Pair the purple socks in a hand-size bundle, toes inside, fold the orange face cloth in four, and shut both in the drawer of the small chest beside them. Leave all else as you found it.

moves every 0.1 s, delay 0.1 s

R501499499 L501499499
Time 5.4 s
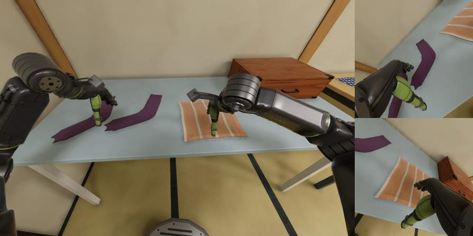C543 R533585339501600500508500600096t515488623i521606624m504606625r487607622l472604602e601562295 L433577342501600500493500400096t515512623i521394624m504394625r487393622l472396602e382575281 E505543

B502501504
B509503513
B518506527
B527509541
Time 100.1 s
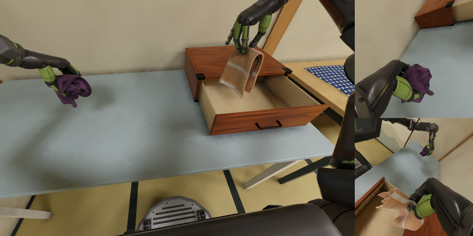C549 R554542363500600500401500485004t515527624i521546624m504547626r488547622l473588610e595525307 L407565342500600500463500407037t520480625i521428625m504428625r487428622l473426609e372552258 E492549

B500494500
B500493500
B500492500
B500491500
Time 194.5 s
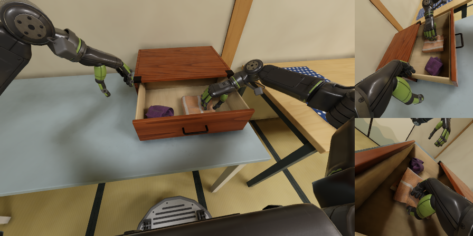C549 R537604359478598498403478489030t515524624i521569626m504569625r488569622l472568609e607553303 L450564341500600500431500428066t515494625i521413626m504413625r487413622l472410609e384552278 E492549

R499502499t500504500i500495500m500495500r500495500l501495500
R499502499t500504500i500494500r500495500l500495500
R498502498t500505500i500493499m500495500r500495500l500496500
R498502498t500505500i500493499m500495500r500495500l500496500
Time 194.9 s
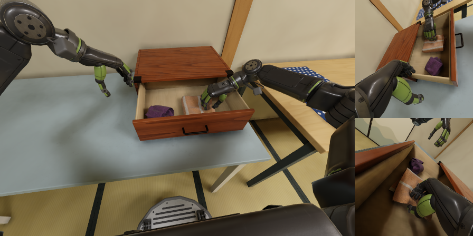C549 R536604359478598498403478489022t515528624i521564626m504565625r488564622l472562609e607553303 L450564341500600500431500428066t515494625i521413626m504413625r487413622l472410609e384552278 E492549

R499502499t500505500i500493499m500495500r500494500l500495500
R499502499t500505500m500495500r500494500e499496501
R499502498t500505500i499494500m500495500r500494500l500495500
R499502498t500506500i499494500m500495500r500494499l500495500
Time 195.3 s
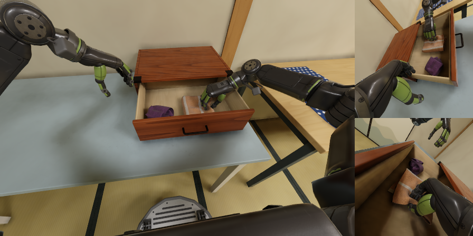C549 R535604359478598498403478489013t515532625i522560626m504560625r487558622l472557609e607553303 L450564341500600500431500428066t515494625i521413626m504413625r487413622l472410609e384552278 E492549

R498503498t500507500i500493500m500494500r500493499l500495500
Rt501503499i500492499m500494500r500493499l500495500
R499503499i500491498m500493499r500494500l501496500
Rt501509498i499495498m500498499r500495500
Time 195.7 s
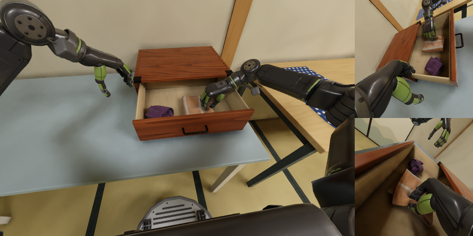C549 R535604359478598498403478489010t514532626i521556627m504557626r487552622l472552609e606552304 L450564341500600500431500428066t515494625i521413626m504413625r487413622l472410609e384552278 E492549

Rt502525493i499488496m500495497
Rt505540484i498481492m501491495
Rt507547475i498475488m501488494
Rt507545475i497475487
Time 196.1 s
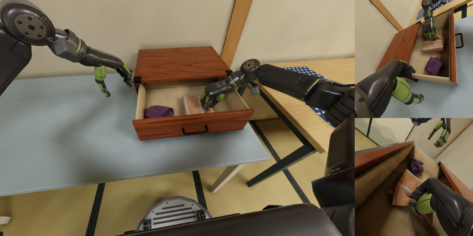C549 R534604359478598498403478489005t514535625i521554627m504555626r487549623l473549609e606552304 L450564341500600500431500428066t515494625i521413626m504413625r487413622l472410609e384552278 E492549

Rm501487494r502492496
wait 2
Ri497474487
R500503497
R500499497500500498500
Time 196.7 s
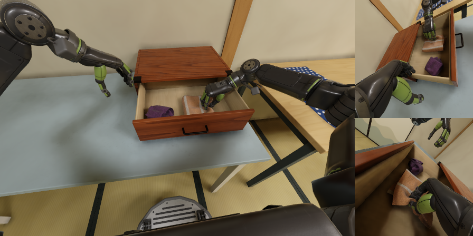C549 R534604359478598498403478489003t515537625i522554627m505555626r487547622l473549609e606552304 L450564341500600500431500428066t515494625i521413626m504413625r487413622l472410609e384552278 E492549

R499494497500501497500
R498489497499501497500
R497485497500501497500r501496498
R497483497500502497500
